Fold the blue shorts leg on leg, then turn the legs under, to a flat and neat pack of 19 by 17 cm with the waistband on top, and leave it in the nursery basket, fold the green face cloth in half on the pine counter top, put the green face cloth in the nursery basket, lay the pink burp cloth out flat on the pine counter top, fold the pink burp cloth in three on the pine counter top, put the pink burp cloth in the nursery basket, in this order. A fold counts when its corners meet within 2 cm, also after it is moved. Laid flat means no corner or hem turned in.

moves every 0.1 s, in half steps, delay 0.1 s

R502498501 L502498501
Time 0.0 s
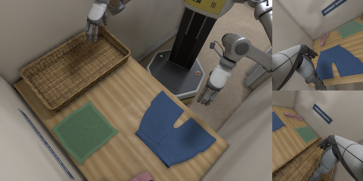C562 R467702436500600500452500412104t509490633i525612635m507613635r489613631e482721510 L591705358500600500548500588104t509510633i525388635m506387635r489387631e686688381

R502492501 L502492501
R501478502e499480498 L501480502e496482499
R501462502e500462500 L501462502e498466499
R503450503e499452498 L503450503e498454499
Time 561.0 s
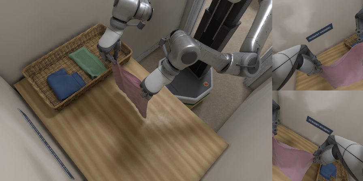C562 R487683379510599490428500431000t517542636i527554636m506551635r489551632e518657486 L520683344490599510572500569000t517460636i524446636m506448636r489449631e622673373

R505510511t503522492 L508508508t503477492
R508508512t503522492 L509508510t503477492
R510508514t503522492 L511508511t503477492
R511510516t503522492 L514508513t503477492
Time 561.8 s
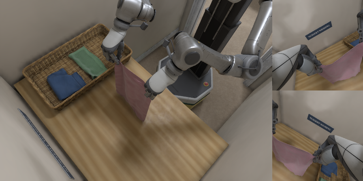C562 R490688383510599490428500431000t517542636i527554636m506551635r489551632e518663491 L525688347490599510572500569000t517460636i524446636m506448636r489449631e626678374

R513512515t503522492 L514512515t503477492
R515514517t503522492 L514514515t503477492
R515516517t503522492 L514516515t503477492
R515516517t503522492 L515516517t503477492
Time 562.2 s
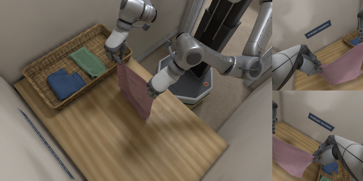C562 R493691386510599490428500431000t517542636i527554636m506551635r489551632e518667493 L527692350490599510572500569000t517460636i524446636m506448636r489449631e629681375

R515518517t503522492 L516516519t503477492
R515518517t503522492 L516516519t503477492
R517518518t503522492 L516518519t503477492
R517516518t503522492 L515516517t503477492
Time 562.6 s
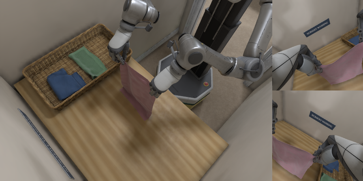C562 R496696389510599490428500431000t517542636i527554636m506551635r489551632e518672496 L531696353490599510572500569000t517460636i524446636m506448636r489449631e633685376

R518514520t503522492 L517514518t503477492
R516516520t503522492 L518514520t503477492
R518514520t503522492 L518514520t503477492
R519514522t503522492 L518514520t503477492
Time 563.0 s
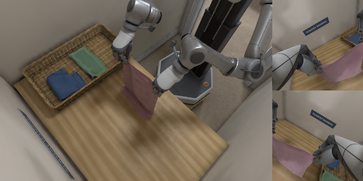C562 R499699392510599490428500431000t517542636i527554636m506551635r489551632e519676500 L534699356490599510572500569000t517460636i524446636m506448636r489449631e637688377

R520514521t503522492 L520514521t503477492
R520514521500500500500t503522492 L521514523t503477492
R522512521t503522492 L521512523t503477492
R521512523t503522492e500512516 L521510523499502498500t503477492
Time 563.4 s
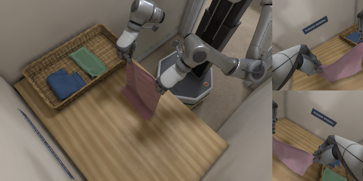C562 R503703396510599490428500431000t517542636i527554636m506551635r489551632e520680504 L538703360490599510572500569000t517460636i524446636m506448636r489449631e641692379

R523510523t503522492e498510517 L520510521t503477492
R521508523t503522492 L523510523t503477492
R521510523t503522492 L523508523t503477492
R523508523t503522492 L523506523t503477492
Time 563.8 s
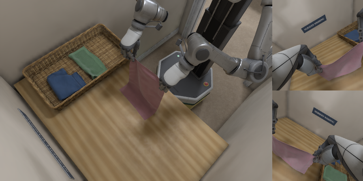C562 R508705400510599490428500431000t517542636i527554636m506551635r489551632e520684508 L543705364490599510573500569000t517460636i524446636m506448636r489449631e645695381

R523506523t503522492 L523506523t503477492
R523504523t503522492 L521504523t503477492
R523502523t503522492 L521504523t503477492
R523502523t503522492 L521502523t503477492
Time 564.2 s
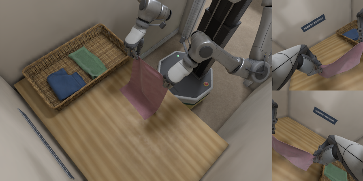C562 R513707405510599490428500431000t517542636i527554636m506551635r489551632e521687511 L547707369490599510573500569000t517460636i524446636m506448636r489449631e649697382

R521502523t503522492 L523502523t503477492
R521502523t503522492 L523502523t503477492
R523502523t503522492 L521500523t503477492e515504502
R521502523t503522492 L521500523t503477492
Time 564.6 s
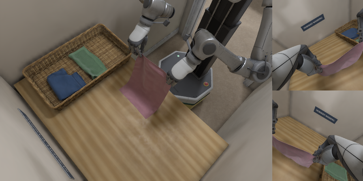C562 R517708409510599490428500431000t517542636i527554636m506551635r489551632e522690514 L552708373490599510572500569000t517460636i524446636m506448636r489449631e653700384

R520502521t503522492 L520502521t503477492
R520502521t503522492 L520502521t503477492
R520502521t503522492 L520502519t503477492
R518504520t503522492 L518502520t503477492
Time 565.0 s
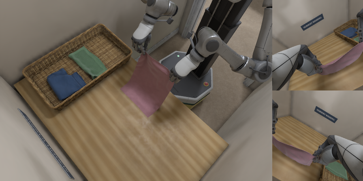C562 R521708413510599490428500431000t517542636i527554636m506551635r489551632e523693517 L556708377491599510572500569000t517460636i524446636m506448636r489449631e657701385

R517506518t503522492 L517504518t503477492
R517506518t503522492 L517506518t503477492
R517506518t503522492 L517508518t503477492
R517508516t503522492 L516508519t503477492
